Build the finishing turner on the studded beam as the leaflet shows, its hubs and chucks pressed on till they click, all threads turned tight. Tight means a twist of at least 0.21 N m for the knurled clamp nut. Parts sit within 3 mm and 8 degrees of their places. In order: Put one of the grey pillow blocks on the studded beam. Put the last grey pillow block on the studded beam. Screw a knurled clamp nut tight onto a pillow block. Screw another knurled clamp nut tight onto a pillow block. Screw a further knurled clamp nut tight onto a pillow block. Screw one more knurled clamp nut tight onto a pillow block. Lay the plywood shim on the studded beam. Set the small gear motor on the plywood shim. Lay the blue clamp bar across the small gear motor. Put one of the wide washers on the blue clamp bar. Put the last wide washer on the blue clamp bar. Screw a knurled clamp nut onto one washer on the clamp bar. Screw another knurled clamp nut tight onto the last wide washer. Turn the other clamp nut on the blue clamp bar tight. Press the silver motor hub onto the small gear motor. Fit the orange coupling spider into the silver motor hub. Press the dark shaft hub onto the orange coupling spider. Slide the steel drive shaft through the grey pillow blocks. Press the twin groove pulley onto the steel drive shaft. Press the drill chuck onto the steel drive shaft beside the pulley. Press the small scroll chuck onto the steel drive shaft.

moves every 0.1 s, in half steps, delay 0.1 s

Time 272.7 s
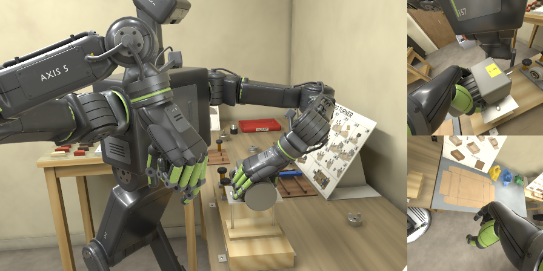C517 R483561376470594513586533461026t515518624i515575626m507544574r490540566l478539560e404532375 L527602455496595532600503502061t517491625i520413625m504416625r487417622l471396603e578558506

hold
hold
hold
hold
hold
L499484503500500500500
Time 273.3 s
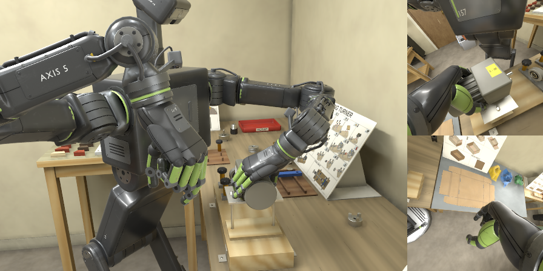C517 R483561376470594513586533461026t515518624i515575626m507544574r490540566l478539560e404531375 L527601455497595532600502502062t517491625i519413625m503416625r487418622l472396602e578558506

L497484503499500498500
hold
L498484501499500498500
L498482501
L498482501499500498500
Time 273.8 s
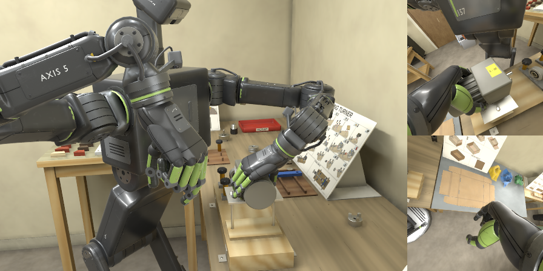C517 R483561376470594513586533461026t515518624i515575626m507544574r490540566l478539560e404531375 L527601455499595530600501502062t517491625i519413625m503416625r487418622l472396602e579557507

hold
L499484503
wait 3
L498488501
L498492501
L499496503
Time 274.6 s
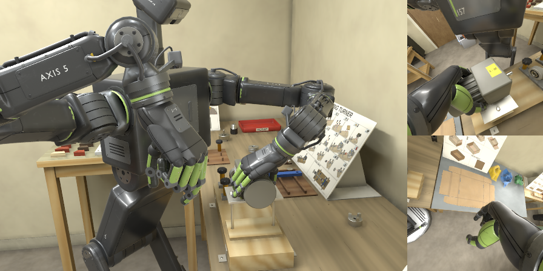C517 R483561376470594513586533461026t515518624i515575626m507544574r490540566l478539560e404531375 L527601455499595530600500502062t517491625i519413625m503416625r487418622l472396602e579557507

L499496503
L499496503
L498496501
L498496501
L499496503
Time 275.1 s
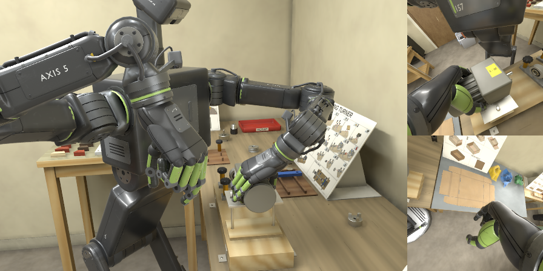C517 R483561376470594513586533461026t515518624i515575626m507544574r490540566l478539560e404531375 L527604455499595530600500502062t517491625i519413625m503416625r487418622l472396602e578559507

L499496503
L499496503
L498496501
L498496501
L499496503
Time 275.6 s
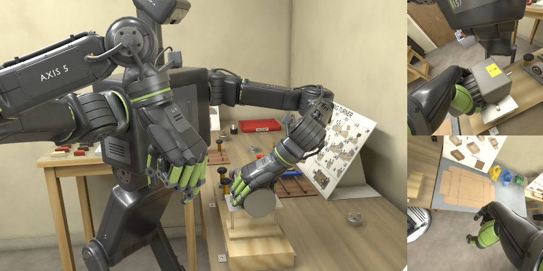C517 R483561376470594513586533461026t515518624i515575626m507544574r490540566l478539560e404531375 L527607455499595530600500502062t517491625i519413625m503416625r487418622l472396602e578561507

L499496503
L499496503
L498496501
L498496501
L498496501
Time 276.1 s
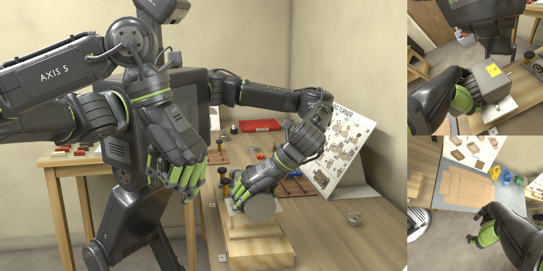C517 R483561376470594513586533461026t515518624i515575626m507544574r490540566l478539560e404531375 L527610456499595530600500502062t517491625i519413625m503416625r487418622l472396602e578562507

L499496503
L499496503
L498496501
L498496501
L498496501
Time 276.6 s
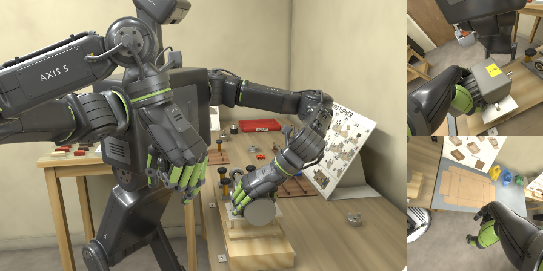C517 R483561376470594513586533461026t515518624i515575626m507544574r490540566l478539560e404531375 L527613455499595530600500502062t517491625i519413625m503416625r487418622l472396602e578564507

L499496503
L499496503
L499496503
L498496501
L498496501
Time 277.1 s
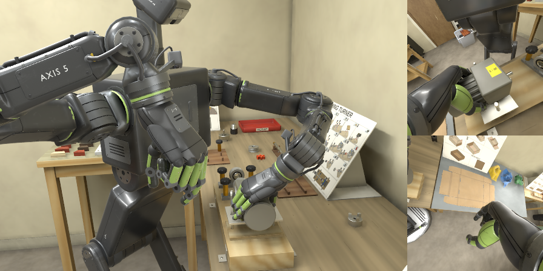C517 R483561376470594513586533461026t515518624i515575626m507544574r490540566l478539560e404531375 L527616456499595530600500502062t517491625i519413625m503416625r487418622l472396602e577565507

L498496501
L499498503
L499496503
L499496503
L498496501
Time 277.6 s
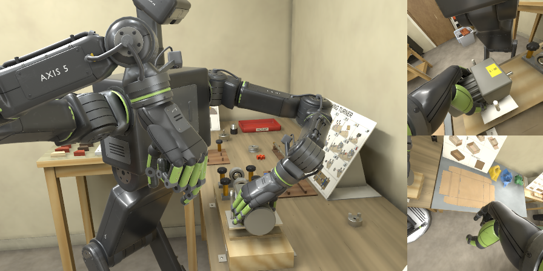C517 R483561376470594513586533461026t515518624i515575626m507544574r490540566l478539560e404531375 L527619456499595530600500502062t517491625i519413625m503416625r487418622l472396602e577567507

L498496501
L498496501
L498496501
L499496503
L499496503
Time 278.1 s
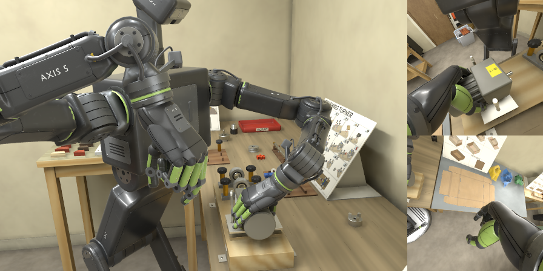C517 R483561376470594513586533461026t515518624i515575626m507544574r490540566l478539560e404531375 L527623455499595530600500502062t517491625i519413625m503416625r487418622l472396602e577569507

L499496503
L498496501
L498496501
L498496501
L499496503
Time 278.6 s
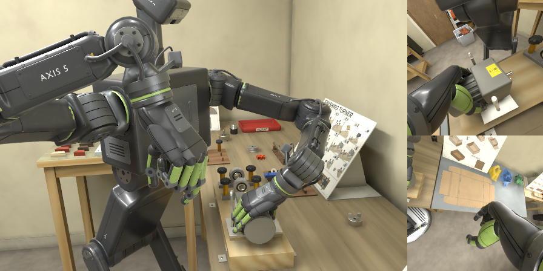C517 R483561376470594513586533461026t515518624i515575626m507544574r490540566l478539560e404531375 L527625455499595530600500502062t517491625i519413625m504416625r487418622l472396602e576570507

hold
L498486501
hold
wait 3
L499496503500500500500t500476497i501512500m500506499r500503500l500501501
L501496504t501500500i500500501m500501500r500501500l501500500
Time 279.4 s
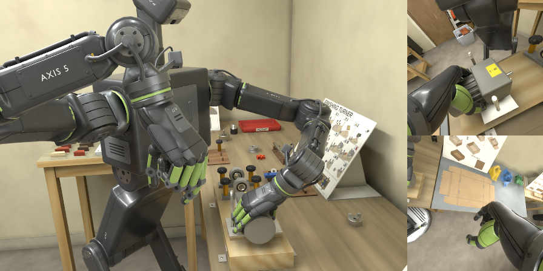C517 R483561376470594513586533461026t515518624i515575626m507544574r490540566l478539560e404531375 L527625455499595530600501502062t517491625i519413625m504416625r487418622l472396602e576571507

L501494504t500502500i500498500m500498500r500498500l500499500
Lt500503500i500496500m500496500r500495500
Lt499511499i501490499m500489499r500489500
Lt498520498i501484499m501479499r500479499
Lt498515499i501488499m501485500r500484499
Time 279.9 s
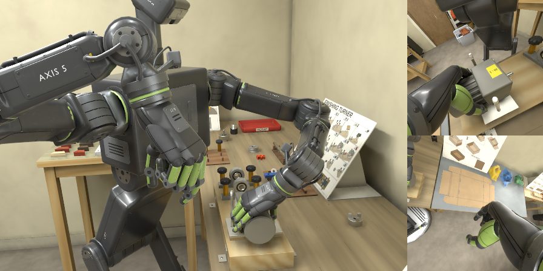C517 R483561376470594513586533461026t515518624i515575626m507544574r490540566l478539560e404531375 L526625455499595530600501502080t517501624i520404625m503407625r487408622l472396603e576570507

Lt499506499m500493500
Lt500498501i501501501r500499500
L501498502t500497501m500501500l499499499
L501492502
L501484502
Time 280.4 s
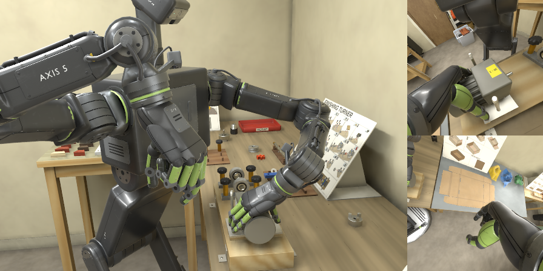C517 R483561376470594513586533461026t515518624i515575626m507544574r490540566l478539560e404531375 L527624455499595530600501501096t515510624i521396625m504396625r487396622l472397603e576570507

L499466498l499497498
L498448494l499497498
L498440494
L500438494l500498499e503470491
L499450496e503468491
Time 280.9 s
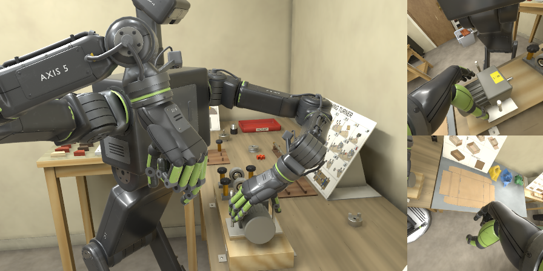C517 R483561376470594513586533461026t515518624i515575626m507544574r490540566l478539560e404531375 L527614454499595530600500502096t515510624i521397625m504396625r487396622l472398603e577566506

L499464498e503478495
L500480500e501490496
Le499498498
Ll500501500
Ll500502501
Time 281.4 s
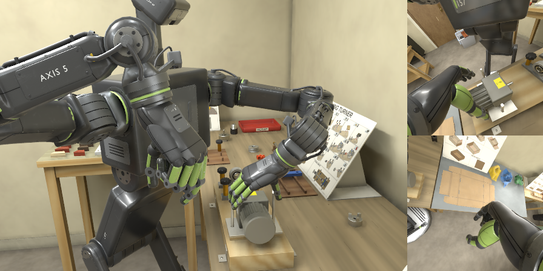C517 R483561376470594513586533461026t515518624i515575626m507544574r490540566l478539560e404532375 L527606453499595530600500502096t515510624i521397625m504396625r487396622l472396602e577561505

hold
hold
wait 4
Li501499500r500508501l500501501
Lt500501500i502499500m501499500r501537495l501518506
Lt500502499i502498499m502498500r502556473l505550498
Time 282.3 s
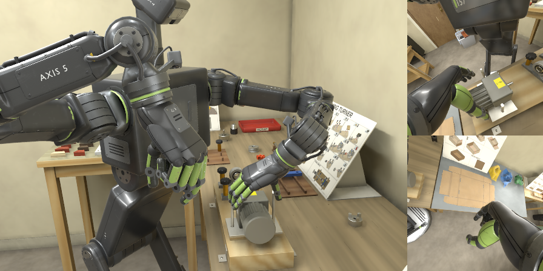C517 R483561376470594513586533461026t515518624i515575626m507544574r490540566l478539560e404531375 L527607453499595530600501502096t515510624i522396625m504396625r487402622l472399604e577561505

Lr502550449l507560471
Lm501498500r504524456l505539453
Li501497499r501505477l503512462
Ll501500485
Lr500500495l501500495
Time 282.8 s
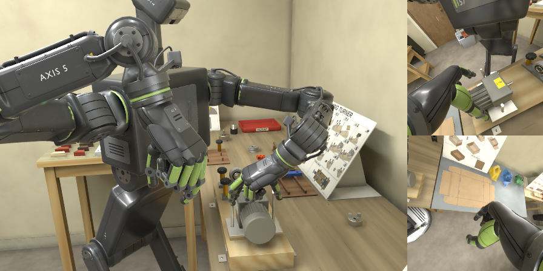C517 R483561376470594513586533461026t515518624i515575626m507544574r490540566l478539560e404531375 L527606453499595530600501502096t515511623i523397625m506394625r490460570l478462563e577561505

Re506508500 L503494503t500485501i500511500m500512500l501499497
L506482506t500484501l500499498
L516468512498494501500t500486501i500511500m500512500
L533454517496488499500t500487500i500510500m500512500
L548456527496480499500t500486500i500511500m500512500
